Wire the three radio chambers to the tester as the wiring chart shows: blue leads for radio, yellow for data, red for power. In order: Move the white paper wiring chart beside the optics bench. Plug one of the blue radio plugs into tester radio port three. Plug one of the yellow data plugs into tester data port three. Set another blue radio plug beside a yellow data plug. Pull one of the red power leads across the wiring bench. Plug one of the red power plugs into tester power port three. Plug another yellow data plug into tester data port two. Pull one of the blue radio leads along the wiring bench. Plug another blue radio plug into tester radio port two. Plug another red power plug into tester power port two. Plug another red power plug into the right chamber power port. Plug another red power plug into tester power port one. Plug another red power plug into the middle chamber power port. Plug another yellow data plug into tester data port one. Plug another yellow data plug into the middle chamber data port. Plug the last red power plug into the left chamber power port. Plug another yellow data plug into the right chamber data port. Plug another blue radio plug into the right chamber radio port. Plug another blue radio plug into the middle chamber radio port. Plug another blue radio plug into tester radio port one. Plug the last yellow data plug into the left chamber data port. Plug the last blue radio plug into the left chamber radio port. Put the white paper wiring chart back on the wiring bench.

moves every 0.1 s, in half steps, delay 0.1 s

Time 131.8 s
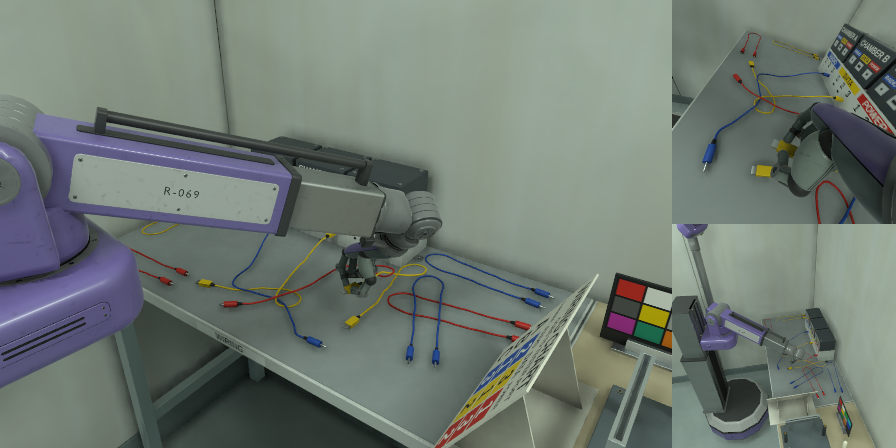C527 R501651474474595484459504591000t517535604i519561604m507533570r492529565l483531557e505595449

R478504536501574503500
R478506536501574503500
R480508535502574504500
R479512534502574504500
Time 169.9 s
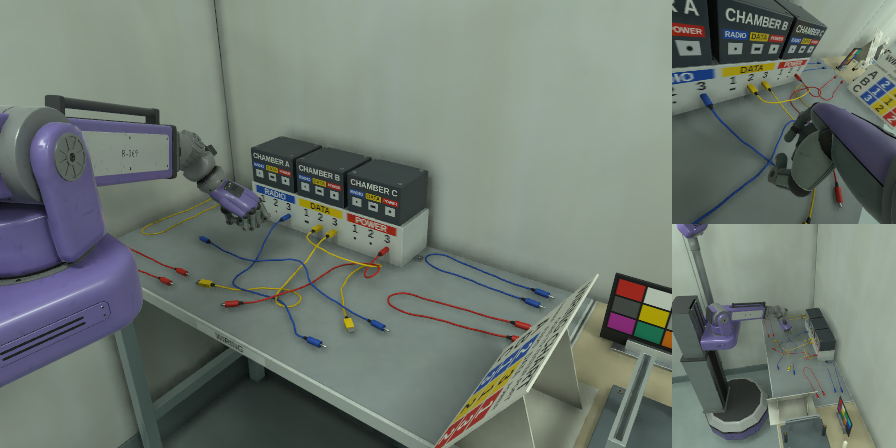C527 R449642524500598521595507470006t517530604i518565605m506536587r491532578l482532570e418584494

R589496419499566497500
R588498416499564497500
R586500415499562497500
R586502415499562497500
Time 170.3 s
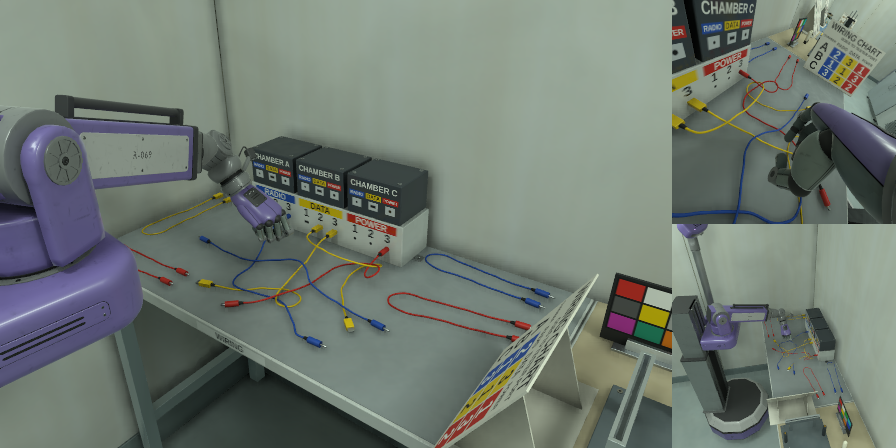C527 R466642509510597520574506433006t517530604i518565605m506536587r491532578l482532570e432584491

R586506415500562496500
R586510415499564494500
R585512417499564494500
R585516417499566494500
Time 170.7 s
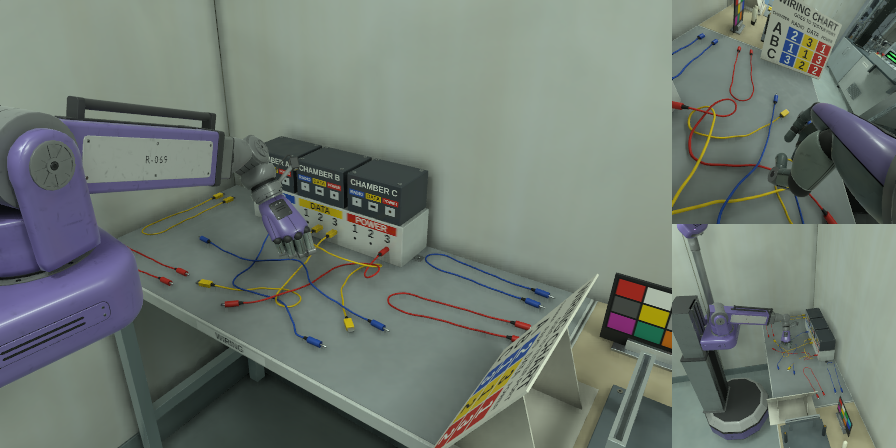C527 R482643492520597514541505409006t517530604i518565605m506536587r491532578l482532570e448586488

R584520418499566494500
R581528423498566496500
R578534428498568496500
R562538442498562496500
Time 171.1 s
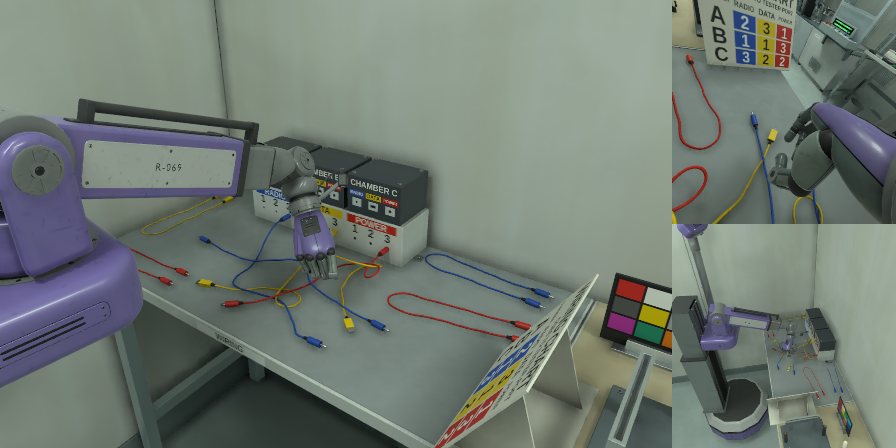C527 R498647477526596504499504400006t517530604i518565605m506536587r491532578l482532570e469591484

R549538455498554496500
R532532471498542496500
R522524483499530497500
R511514490498516499500
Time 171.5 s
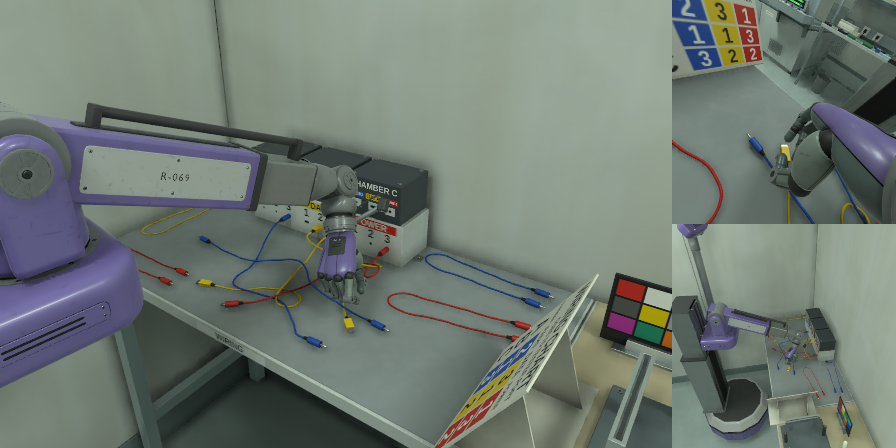C527 R507655468528596493464504407006t517530604i518565605m506536587r491532578l482532570e483598483

R506508494500508500500
R501504498500504500500
hold
hold
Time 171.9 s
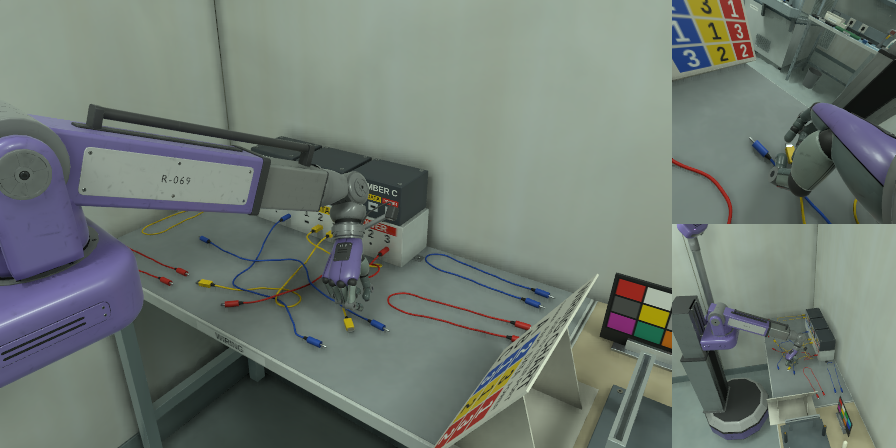C527 R508656468528596491460504408006t517530604i518565605m506536587r491532578l482532570e485599483

hold
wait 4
R516518489
R532536482
R534544484
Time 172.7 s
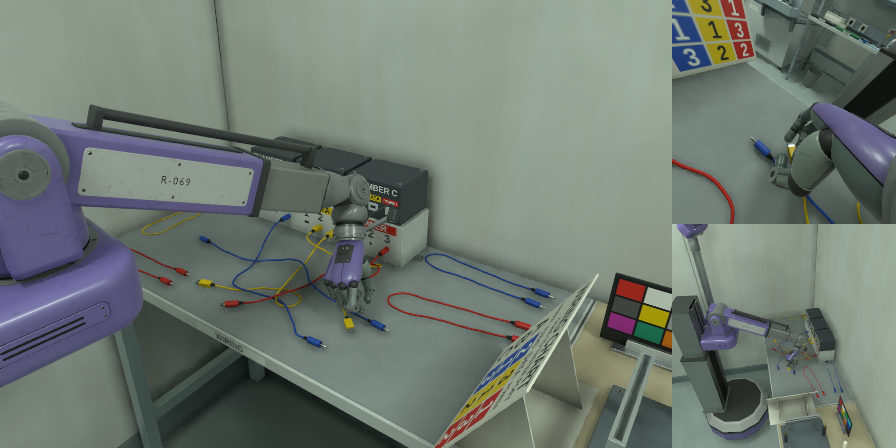C527 R511660466528596491460503408006t517530604i518565605m506536587r491532578l482532570e487602482

R522538490
R510532495
R503526495t500502500i500498500
R499518497t500505500i501495500
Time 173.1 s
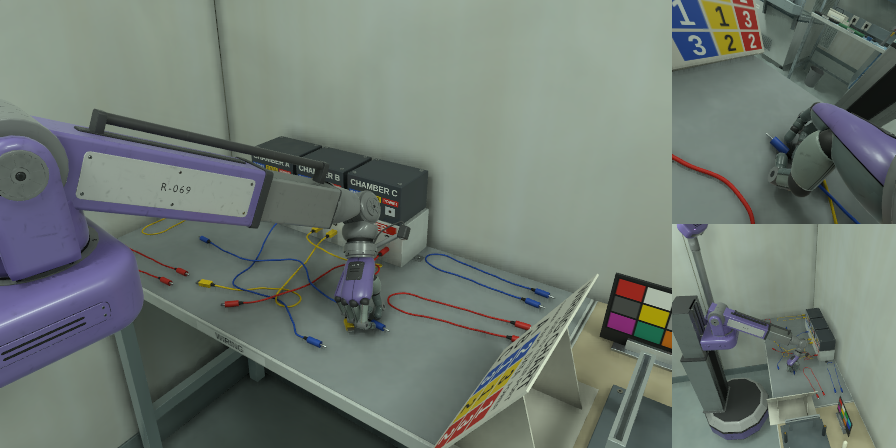C527 R514666465528596491460503408005t517530604i518565605m506536587r491532578l482532570e490608482

Ri501495499
R502506501i500496500
Rt500501500i499500500
Rt500500499i500498499m500500499r500499499
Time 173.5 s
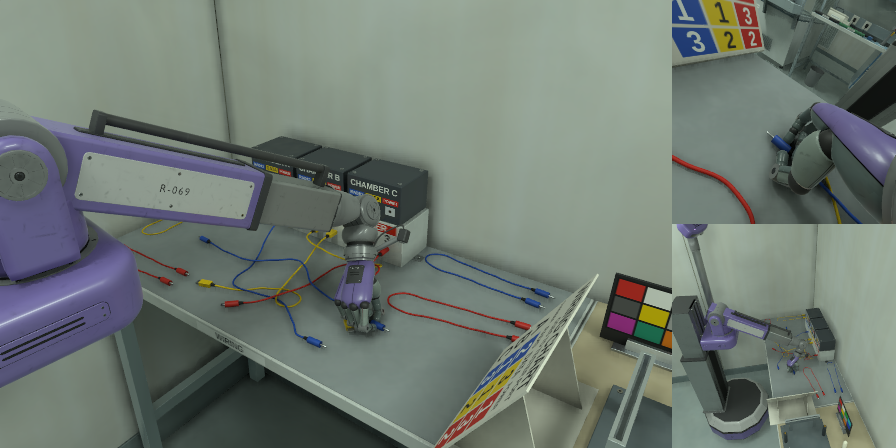C527 R514667465528596491460503408000t518534604i519561604m506536587r491532578l482532570e490609482

Rt500503497i501495497m500498496r500499496l501499497
Rt501506496i502493496
Ri501494497m500498496r500499496l502499496
Rt501506498i501492497m500498496r500499496l502500496
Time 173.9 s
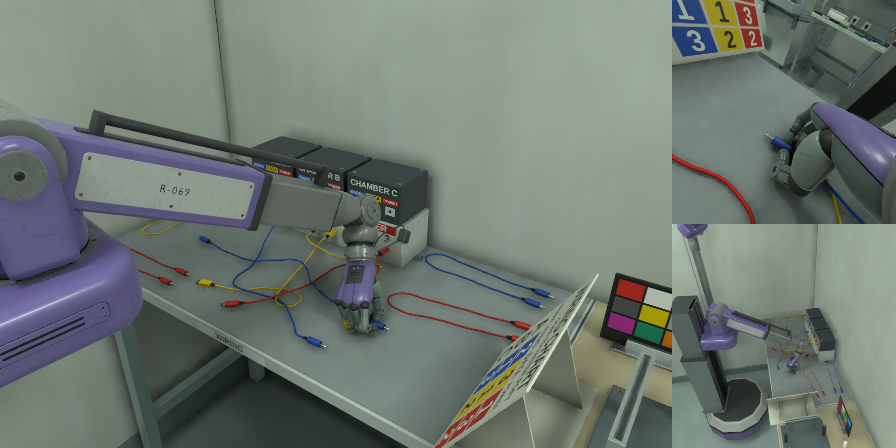C527 R514667465527596491461503408000t518536602i519559603m507534583r491531576l483531566e490609482

Rm500498496r500499496l502500496
Rt500506498m500499496r501499496l501499496
Rm500499496r501499496l500499496
R500498500i502492496m500499496r500499496l500499496
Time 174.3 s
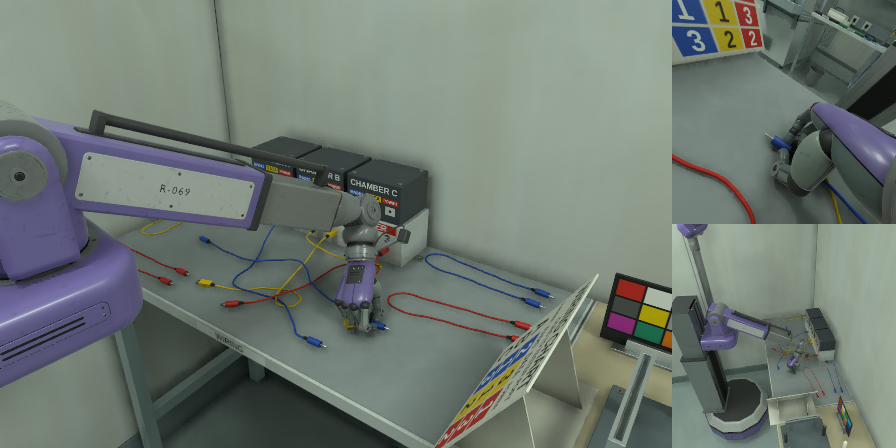C527 R514667465528596491460503408000t518536603i519559604m507533578r492530572l484531561e490609482

R500490500m500499496r500499496
R501482498m500499496r500499496l500500498
R501476498t501503498i500494497m500500496r500500496
R499470497t501501499i499496498r500500496l500501499
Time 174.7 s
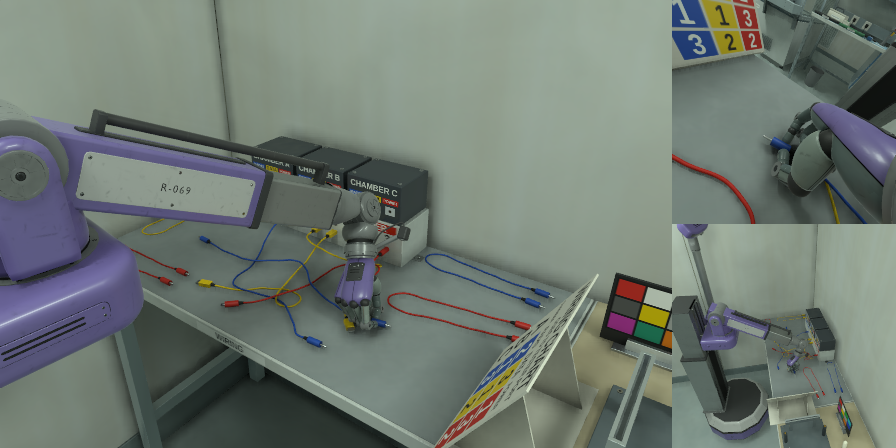C527 R514665465528596492460503408000t517536604i520559604m507532573r492529567l484530557e490606482

R498466499m500501499l500501501
R498470499m500501501l500500502
R500476500l500500503
R501486498
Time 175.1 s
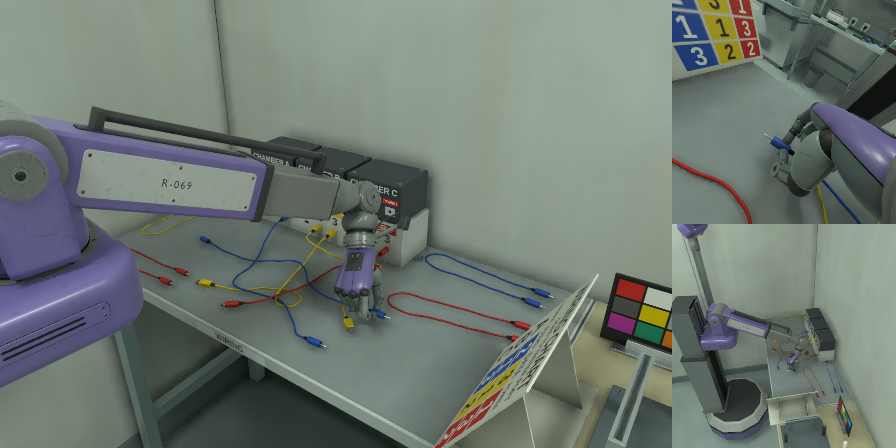C527 R514659465528596492460504408000t518536604i519559604m507533572r492529566l483531558e490602481

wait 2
Rm500500501r500501500l501500502
hold
R496490502500496500500
R491474506500490500500
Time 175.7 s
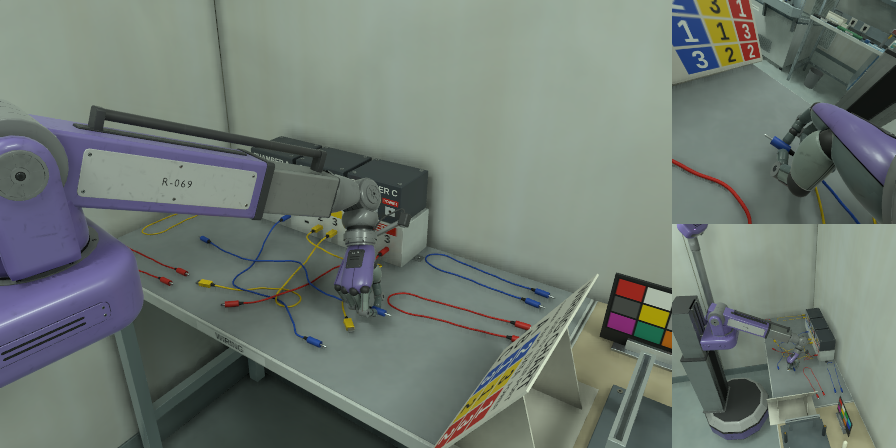C527 R514658465528596492461503408000t518536604i519559604m507533573r492530567l483531559e489601481

R481454519498480499500
R467440534499472497500
R451434552499466497500
R437436567499462497500i501495497
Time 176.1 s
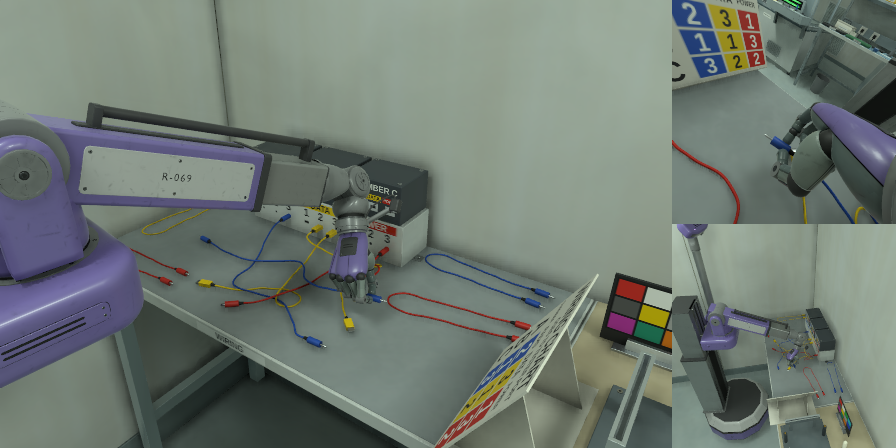C527 R509649470530595495474503403000t518536604i519559604m507533573r492530567l483531559e479592485

R428446577498462499500t500503498i501494496m500500499r500500497l501500500
R424458584499462497500t500504498m500500498r500500496l501500499
R420470589499464497500t500505497i501493496
R420480589499464497500t501506497m500500498l500500499
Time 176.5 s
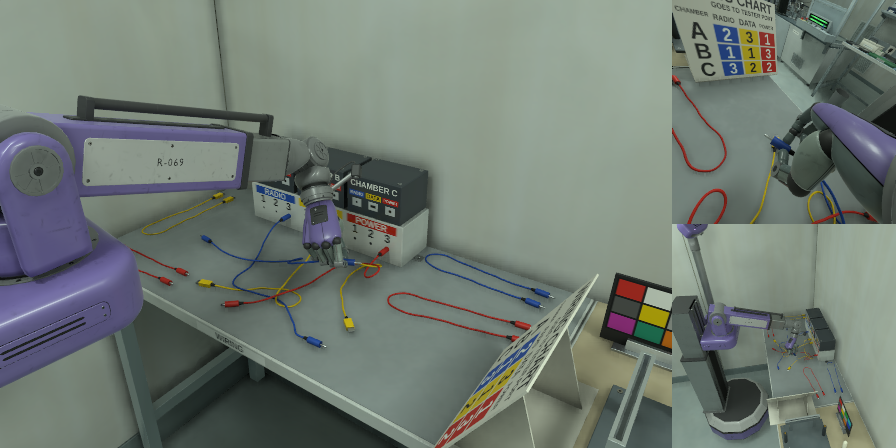C527 R494639488532595503502502400000t517536604i519559604m507533572r492529565l483531558e460585495

R421488592499466497500t501506496i502492495r499500498
R420494594501466498500
R419502596500468500500
R420506594500468500500t501506497
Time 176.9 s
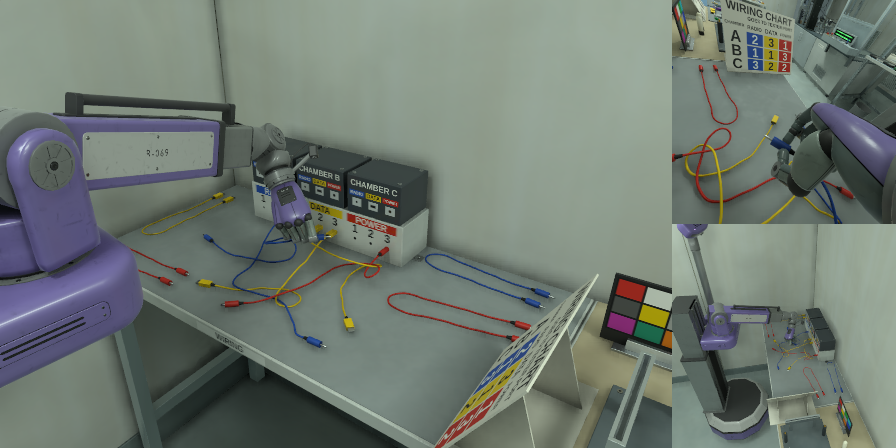C527 R480637504533594508522501402000t518536603i520558604m507533570r492529564l483531557e442584506

R424512594501468498500
R426518595503466499500
R428526596503466499500
R431532596503466499500
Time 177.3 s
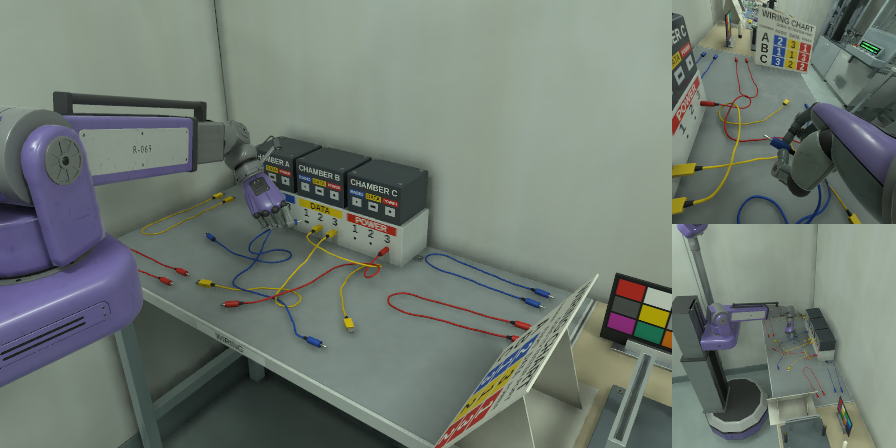C527 R466640523532594515542500409000t518536604i520558604m507533570r492529564l483531557e427588517

R434538598501466498500
R439542597501466498500
R448548597503464499500
R455554599503462499500
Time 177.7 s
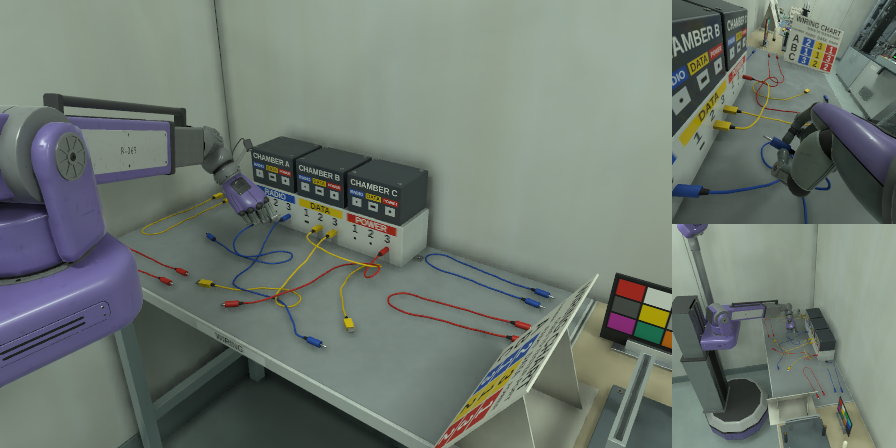C527 R452649545528593523564499423000t518536604i520558604m507533570r492529564l483531557e414595529

R467554595502462501500
R482548585502464501500
R497538569503468499500
R506524551503476499500
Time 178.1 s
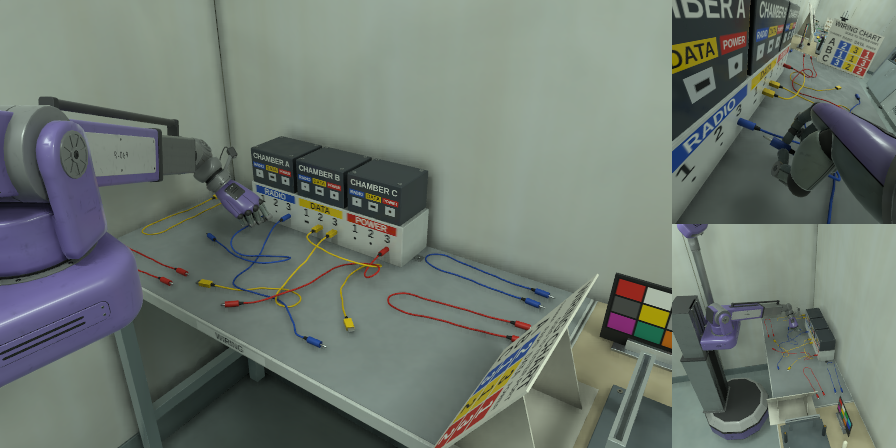C527 R447658562523593529580499440000t518536604i520558604m507533570r492529564l483531557e410604538

R511512531503484499500
R511504516502490501500
R507502507t501503498i500495497m500500499r500500498l501500500
Rt501501499i499497498m501500500
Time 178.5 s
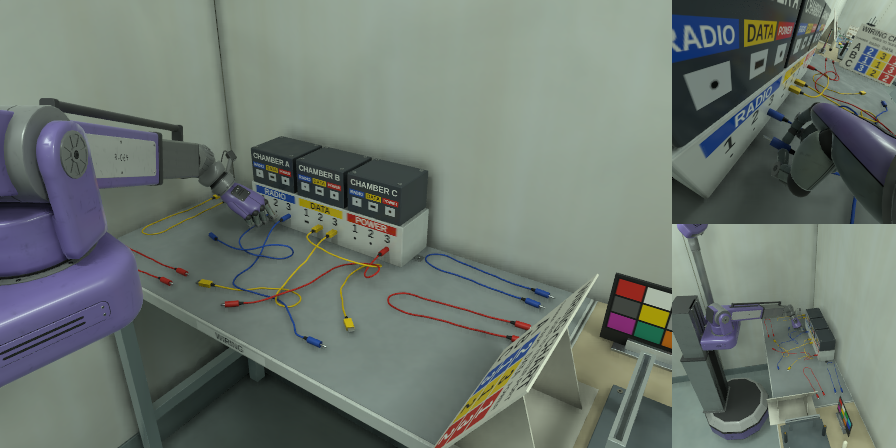C527 R449660567520593531585499447000t518536604i520558604m507533570r492529564l483531557e411606540

Rm500500502r500500499l501500502
Ri501496498m500500503r499500500l501500503
Rr500500501
hold
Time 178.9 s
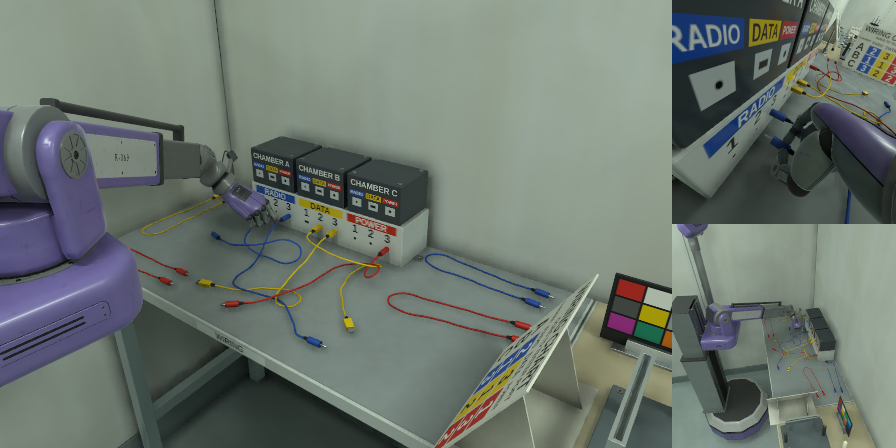C527 R449660567520593531585500447000t518536604i519559604m507532572r492529565l483531558e411606540

hold
hold
hold
hold
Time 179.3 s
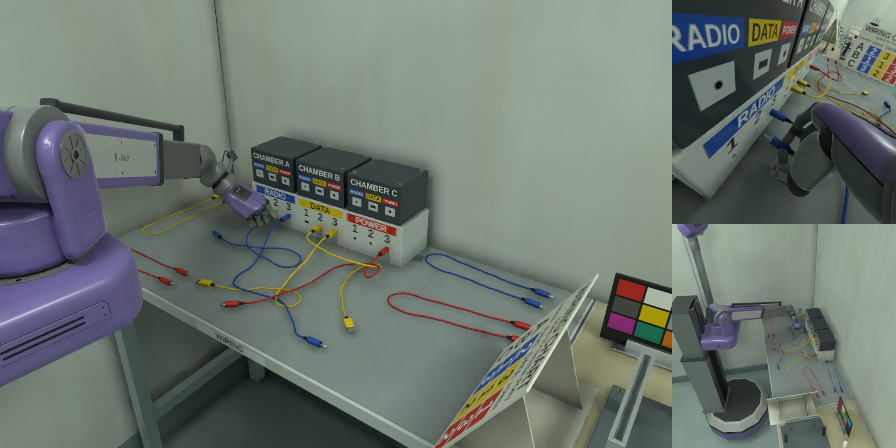C527 R449660567520593531585500447000t518536604i519559604m507532573r492529566l483530558e411606540

hold
hold
R507502504
R514506508502504501500
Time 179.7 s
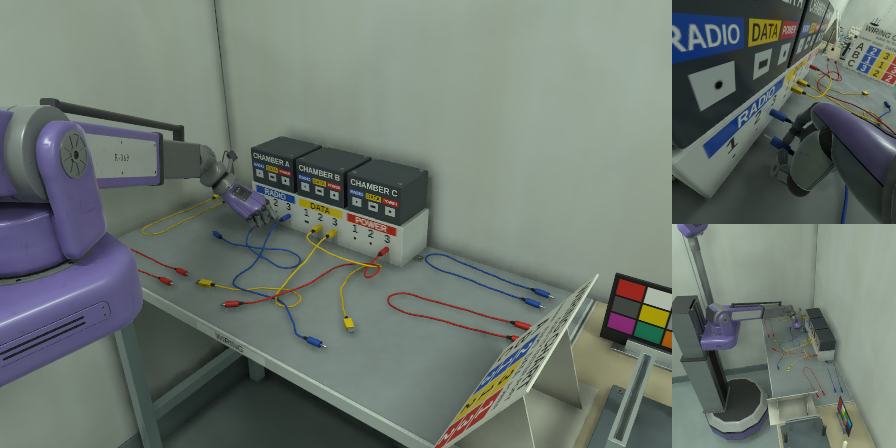C527 R449661568520593531585500447000t518536604i519559604m507532573r492529566l483530558e411606540

R515506510
R510502506
R507498504
hold
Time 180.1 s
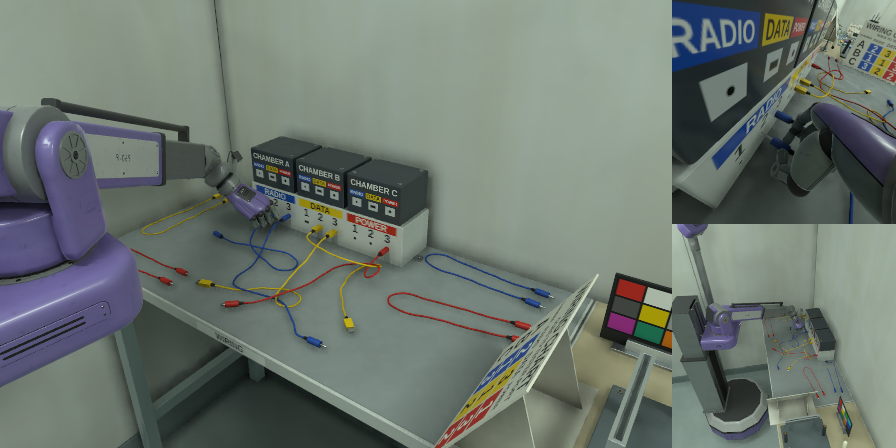C527 R451661569520593532584500445000t518536604i519559604m507532573r492529566l483530558e413607542

R501496503
R499494502
R499492502
R499492502t500502498m500500501
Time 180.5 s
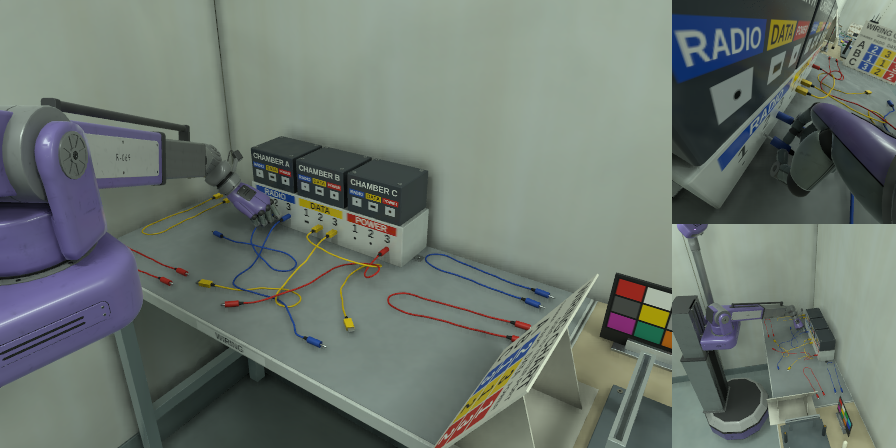C527 R451661570520593532584500445000t518536604i519559604m507532573r492529566l483530558e413606543

R498492503t501503498i501495498m499500500r499500498
R498492503t501504497i501494497m500500499l501500500
Rt501505497i501493497m500500498r500500497l501500499
R502498501t500506496i501493496m500500498r500500497
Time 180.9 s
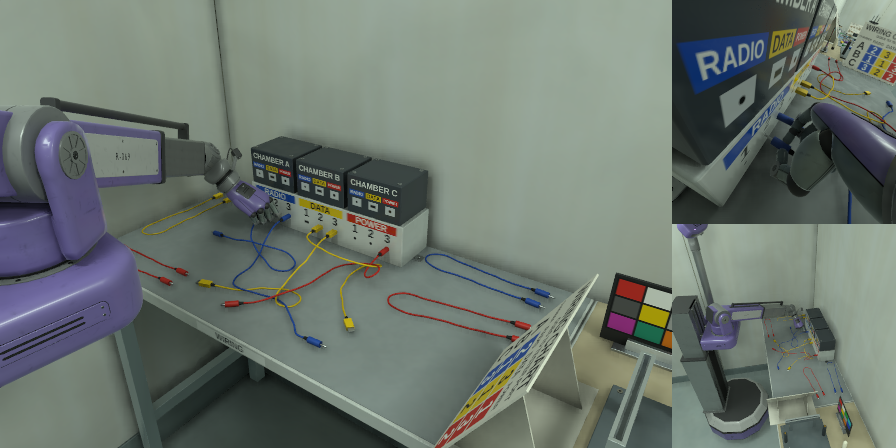C527 R451660570520593532584500445000t519536604i519559604m507532572r492529565l483530557e413605543

R504500500t500507496i501492496m500500498
R506500501
hold
R503500502
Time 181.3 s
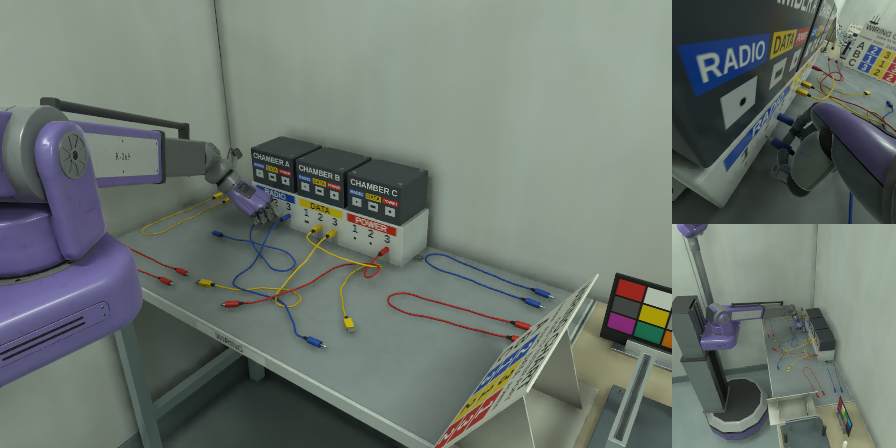C527 R451660570520593532584500445000t518536604i519558604m507532570r492529564l483530557e413606543

hold
hold
hold
R498500496
R495500490
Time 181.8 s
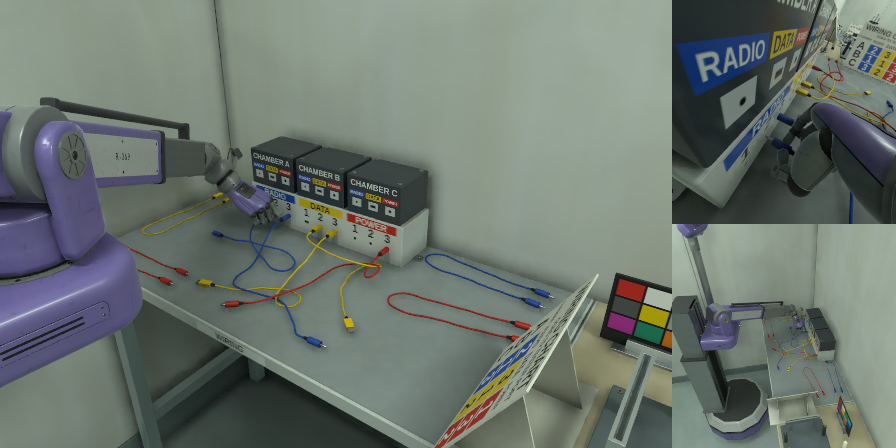C527 R451660570520593532584500445000t518536604i519558604m507532570r492529564l483530557e413606543

R493500489
Rt501504497i501495497
Rt501502498i501497498
Rm500500502r499500499l500501502
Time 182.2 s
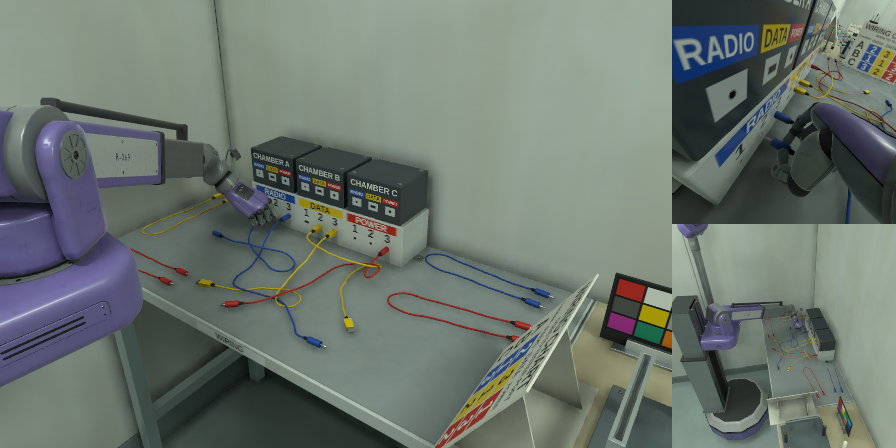C527 R450660569520593532584500445000t518536604i519559604m507532570r492529564l483530557e412606542

Rm500500503r499501500
Rl501500503
hold
R502498497501504498500
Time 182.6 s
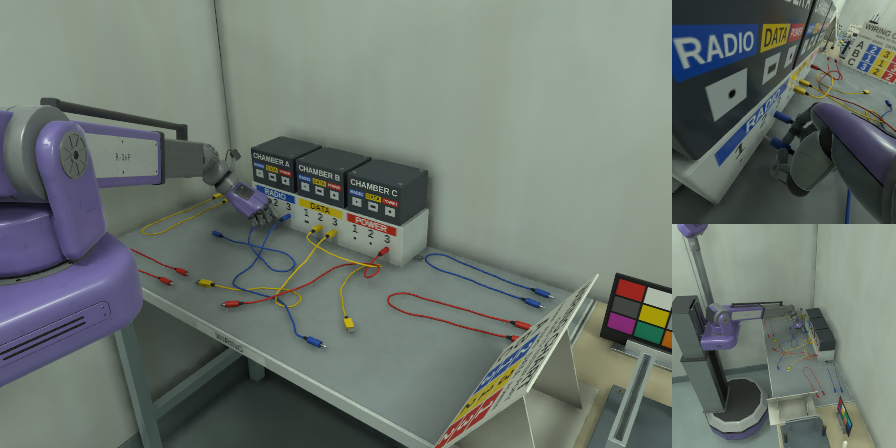C527 R450660569520593532584500445000t519536604i519559604m507532573r492530566l483531558e412606542

R505504496505510496500
R506506499506512494500
R506504501
Rm500500501r500500499
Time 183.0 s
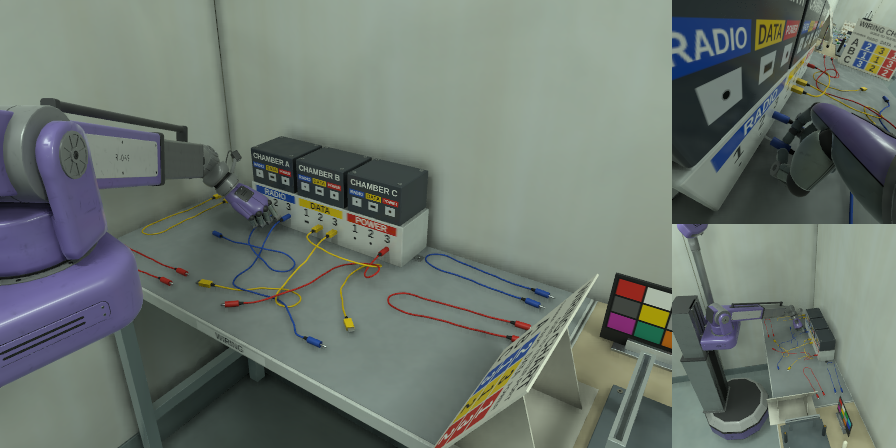C527 R451661569524591533581500441000t519536604i519559604m507532573r492530566l483531559e412608543

R503498502
R503496502
R501494503
R499492502
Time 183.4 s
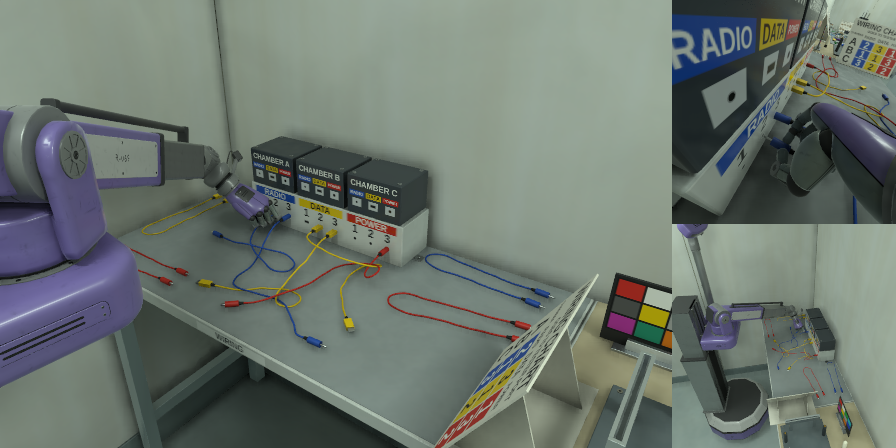C527 R452661570525591533580500441000t518536604i519559604m507532574r492530566l483530559e412607544

R497492501
R499492502
R499492502
R499494502
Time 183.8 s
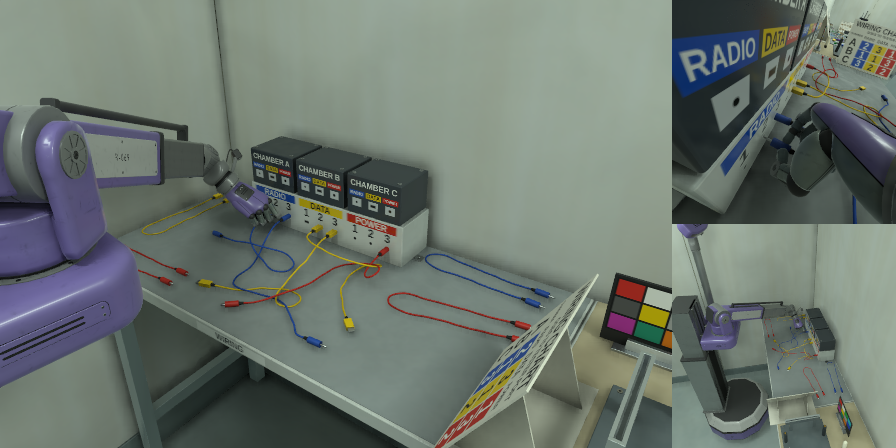C527 R451660570525591533580500441000t519536604i519559604m507532574r492530566l483530559e412606544

Rt499502499
R502500501t499501499
R504500500
R504500500
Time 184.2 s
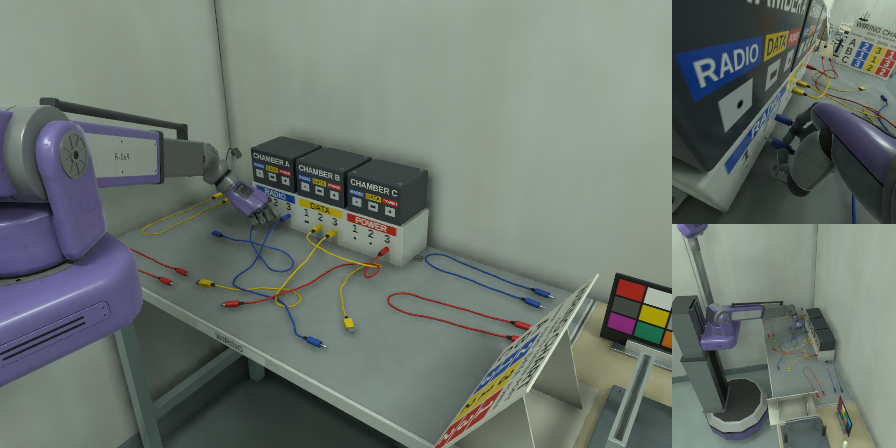C527 R451660571525591533580500441000t518536604i519559604m507532574r492530566l483530559e412607545

R504500500t501503498i501495498m500500499r500500498l501500500
Rm500500498r500500497l501500499
Rt501504497i501494497m500500497
Rt501505497i501493496
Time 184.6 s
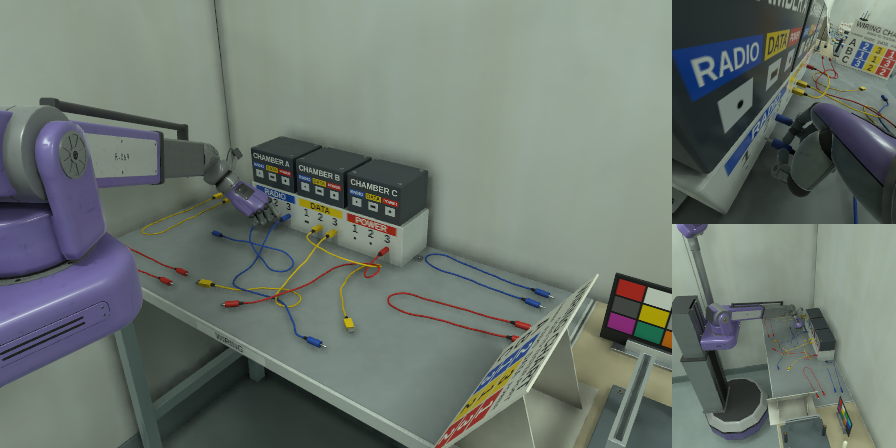C527 R451660570525591533580500441000t518536603i520559604m507532572r492530565l483530558e412607544

Rt501506497i501492496l501501500
Rm500500499
hold
Rr499499498
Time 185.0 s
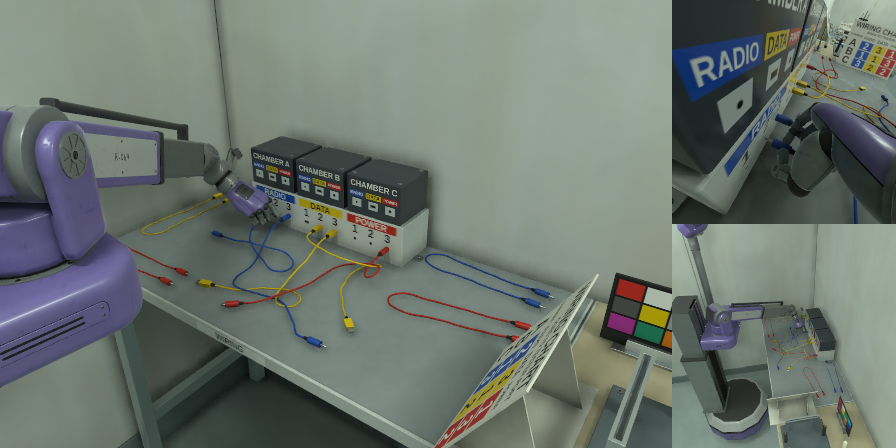C527 R451660570525591533580500440000t518537604i519558603m507532570r492530564l483531557e412607544

hold
R498500496
R492500490
R493498489
Rt501503497i500495497
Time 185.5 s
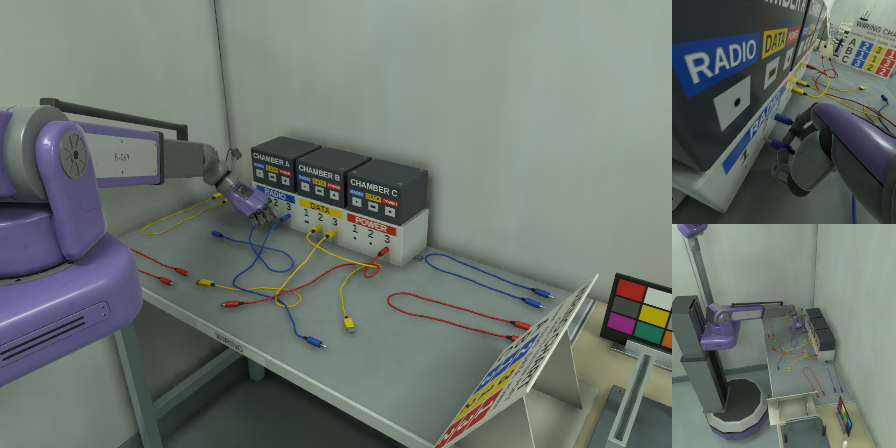C527 R450660569525591533580500441000t518537604i519558604m507532570r492529564l483531557e411607543

R500498496t501501499i500497499r500500499
Rm500500502r500501500l501500502
Rt500501498
Rm500500503r500500501l501500503
